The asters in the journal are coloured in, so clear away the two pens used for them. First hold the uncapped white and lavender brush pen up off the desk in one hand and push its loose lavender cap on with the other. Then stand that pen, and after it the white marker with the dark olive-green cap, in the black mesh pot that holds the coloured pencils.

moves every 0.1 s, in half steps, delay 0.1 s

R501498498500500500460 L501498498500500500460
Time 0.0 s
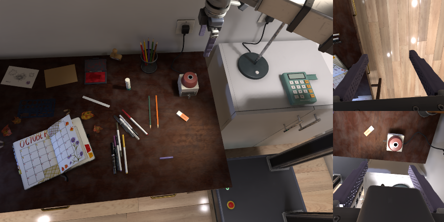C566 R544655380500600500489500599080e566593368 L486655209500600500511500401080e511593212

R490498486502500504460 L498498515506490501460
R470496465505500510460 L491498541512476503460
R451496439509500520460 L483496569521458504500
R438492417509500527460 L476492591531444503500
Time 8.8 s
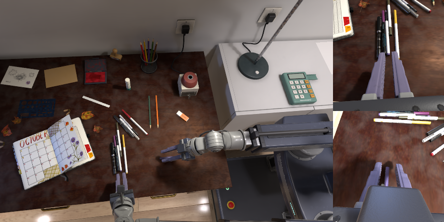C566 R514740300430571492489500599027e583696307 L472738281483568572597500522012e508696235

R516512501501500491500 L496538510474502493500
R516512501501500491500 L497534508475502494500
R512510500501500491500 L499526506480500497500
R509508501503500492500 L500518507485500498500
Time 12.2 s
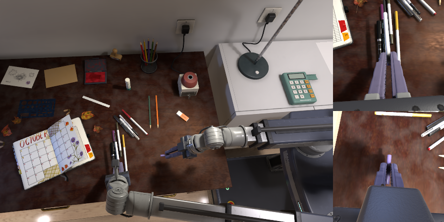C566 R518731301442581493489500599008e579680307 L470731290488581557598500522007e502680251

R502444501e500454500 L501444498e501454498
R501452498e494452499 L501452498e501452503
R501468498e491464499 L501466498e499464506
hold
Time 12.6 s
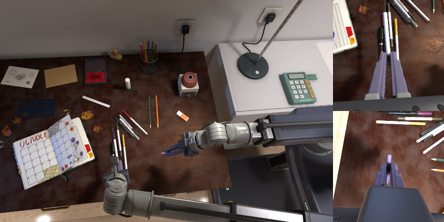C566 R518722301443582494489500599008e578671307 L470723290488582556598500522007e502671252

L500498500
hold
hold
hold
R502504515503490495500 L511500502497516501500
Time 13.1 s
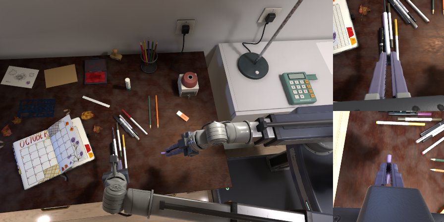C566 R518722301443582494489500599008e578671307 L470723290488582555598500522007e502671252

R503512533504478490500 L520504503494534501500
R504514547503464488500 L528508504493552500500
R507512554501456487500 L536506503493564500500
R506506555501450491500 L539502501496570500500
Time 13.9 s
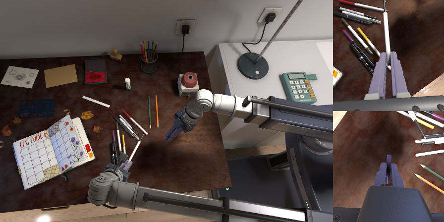C566 R519724319459585467439502579008e568671336 L482724291528584546585500448007e489671259

R497486524496476510500 L524490496505534496500
R498490511499488506500 L514492497504518498500
hold
L501498498
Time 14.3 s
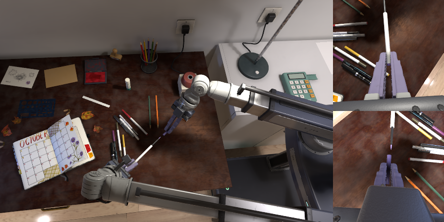C566 R518722324460582459427500569008e567671342 L486722290539582541572500431007e486671260

hold
hold
R499498494 L502500501
R496498491 L503500502
R493498489 L505498503
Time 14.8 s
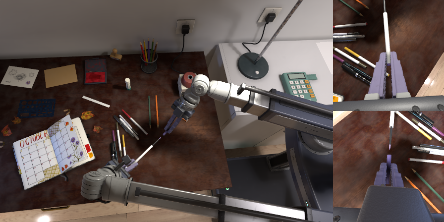C566 R518722323460582459428500569008e566671341 L486723290539582541572500431007e487671261

R490498489 L505498503
R488498485 L507498504
R486498482 L507498507
R484496481 L509498508
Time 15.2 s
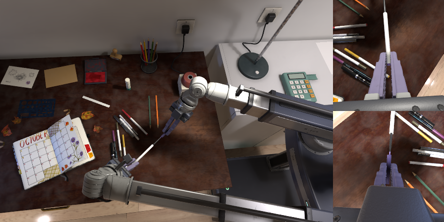C566 R515723320460582459428500569008e564671339 L487723291539582541572500431007e488671261

R482496479 L509498508
R484496481 L510498506
R486498482 L508498505
R486498484 L507498504
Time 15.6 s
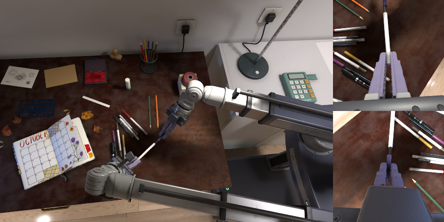C566 R512723317460582459428500569008e561671336 L489723293539582541572500431007e489671263

R488496485 L506498506
R490496486 L506498506
R490496486 L507496507500500500500
hold
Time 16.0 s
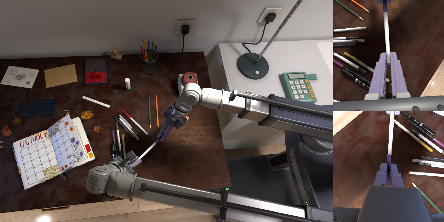C566 R510723315461583460428500569008e559671335 L489723293539583540572500431007e490671263

hold
hold
R497492493 L509494508
R501492498 L507494507
R503492502 L506494506
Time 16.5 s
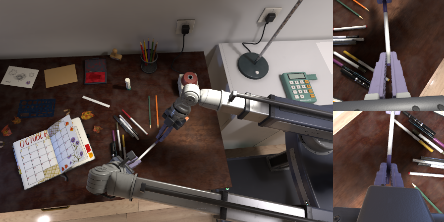C566 R510723315461583460428500569008e559671335 L489723293539583540572500431007e490671263

R507494504 L503494502
R505494503
R505496503 L499496497
hold
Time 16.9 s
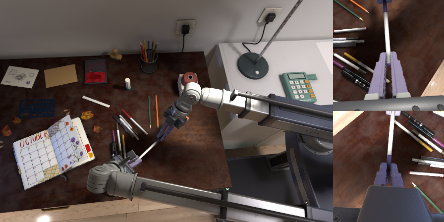C566 R510723315460582459428500569008e560671336 L490723294539582541572500431007e490671264

hold
L498498496500500500517
hold
hold
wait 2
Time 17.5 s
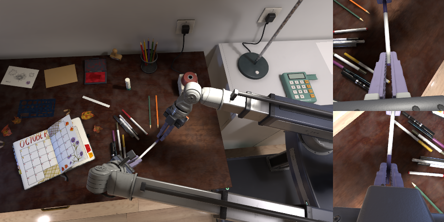C566 R511723316460582459428500569008e560671336 L489723294539582541572500431015e489671263

hold
hold
hold
R505498503 L499498497
R509498508 L497498493
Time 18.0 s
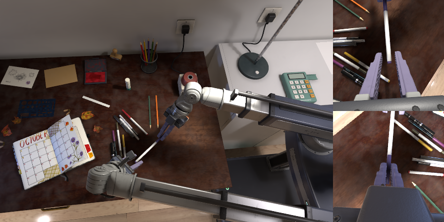C566 R511723316460582459428500569008e560671336 L489723293539582541572500431024e489671263

R518498516 L493498489
R527496524 L487498483
R522492533494512499500 L482498487502498501500
R500486538485536498500 L478498494502496504500
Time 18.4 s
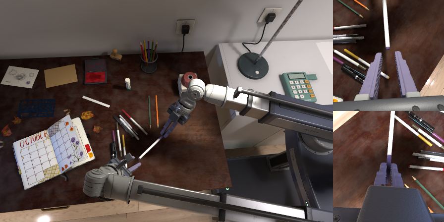C566 R515722321459581459429501571008e565671340 L487723291539582541572500431024e487671261

R480478544475558499500 L477498502504494505500
R469472549469570500500 L475496506506494506500
R468466555462574500500 L476496509507494507500
R471462558458574502500 L475494510507494507500
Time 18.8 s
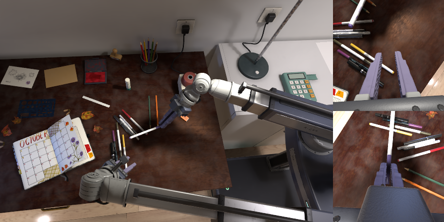C566 R509718331443574464467519593008e569671345 L481723292534582546575506434024e485671259

R474460561455574505500 L477494511507492507500
R476458561452572505500 L477492514509492508500
R480458563449570506500 L482492514509494508500
R483456565445568508500 L481492516509494508500
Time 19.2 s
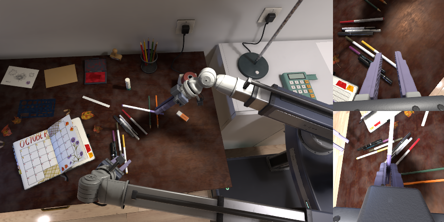C566 R504710343425562475513550585008e574671349 L477722295528581552578513438024e484671258

R487454570442568511500 L481490519510494506500
R490456569440564513500 L482488517508494505500
R495456570438562513500 L483488520510496506500
R497456573435560514500 L483486520510496506500
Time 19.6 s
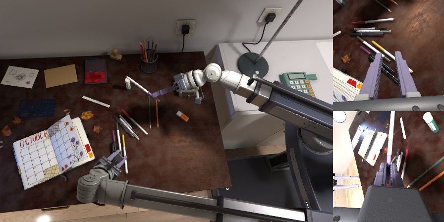C566 R502702358413549489540581543008e579671353 L473720299522578558579520442024e484671258

R501458574434558515500 L485486521511494505500
R503458575432556519500 L485486521511494505500
R505460579428556521500 L485484524510494506500
R509462581427552523500 L485484524510496506500
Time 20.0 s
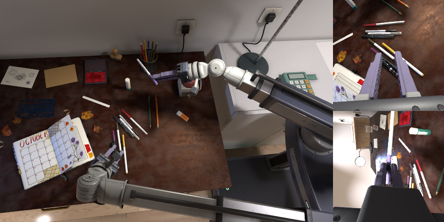C566 R502694373407537505535592484008e582671358 L469718303517575564580528447024e483671259

R510466582426550525500 L485482524511494505500
R512470583423550525500 L485482524513494506500
R512474583420548526500 L484480525513494506500
R513478586418544529500 L484480525513494506500
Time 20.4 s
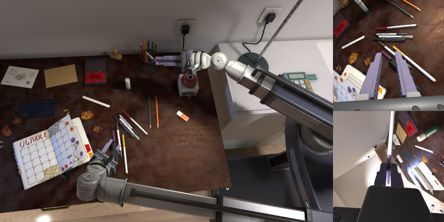C566 R504689391406528520506571430008e583671364 L466715308511570571581535453024e483671260

R512484587416542530500 L484478525513494506500
R511490589416540530500 L487478525513494506500
R507494580422536527500 L486480522511494505500
R504498566438528520500 L489482517510496504500
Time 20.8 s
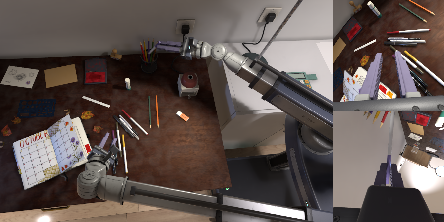C566 R505687409408525531473519405008e583671374 L462711314506564577581541459024e483671261

R501500540461516513500 L494486510506498501500
R503500518482508506500
hold
hold
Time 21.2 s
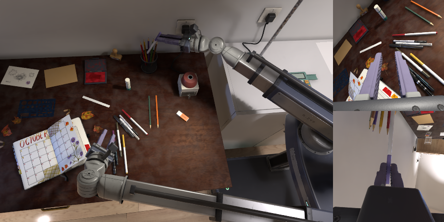C566 R505687414409526534465500406008e582671377 L461710315505562579582543461024e483671261

hold
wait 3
R500496496
hold
hold
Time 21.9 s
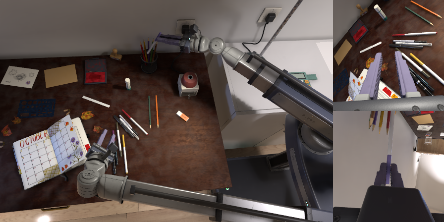C566 R505687414409526534465500406008e582671377 L461710315505562579582543461024e483671261

hold
R493514500498500492500
R483532501496502483500
R473546502496502476500
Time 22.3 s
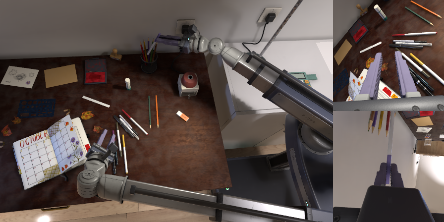C566 R503690414411531534465501406008e579671378 L461710315505562579582543461024e483671261

R467554503496502472500
R465556504496500469500
R466556502496500469500
R468552502497500470500
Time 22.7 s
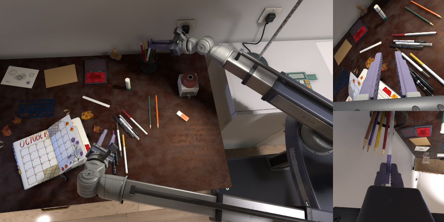C566 R496702415419549533465506406008e567671380 L461710315505562579582543461024e483671261

R468546502498502473500
R473540502497500475500
R476534501498500477500
R483526501497500482500
